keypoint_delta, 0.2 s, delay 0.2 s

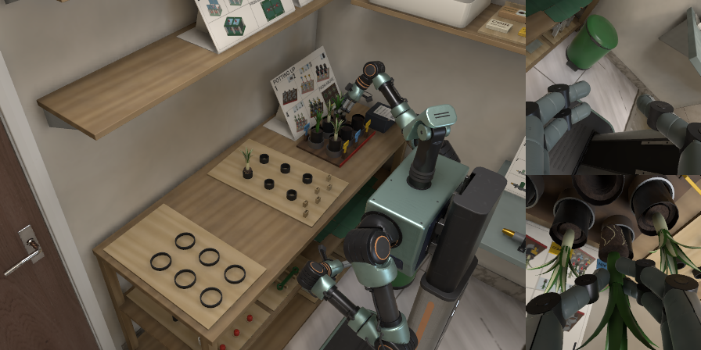R 330 1217 1768, -51 86 2, -4 0 -100, 6, tips 0 -12 145, 12 10 146, -12 12 147. L 290 1395 1086, 59 53 61, 77 -60 -21, 44, tips 0 31 145, 12 -30 147, -12 -30 147. Base. Camera 1409, 0 67 74, 100 0 0

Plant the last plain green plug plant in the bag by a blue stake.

R554515511500501495500501506t500508497i500494497m500491497 L500500500504497499497503501t500500500i500499500m500499500 B500500500
